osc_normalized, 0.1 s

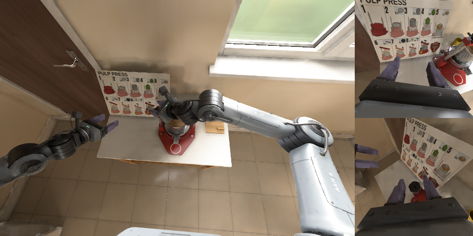R 492 120 287, 39 67 -64, 86 -50 0, 46. L 434 350 238, 74 -27 -61, -34 -94 0, 70. Base. Head 4 66. Camera 219 4 802, 41 3 -91, 7 -100 0

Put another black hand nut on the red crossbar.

[-0.009, -0.052, 0.033, -0.065, 0.047, -0.051, 0.02, 0.000, 0.000, 0.000, 0.000, 0.000, 0.000, -0.49, 0.000, 0.000, 0.000, 0.000, 0.000]
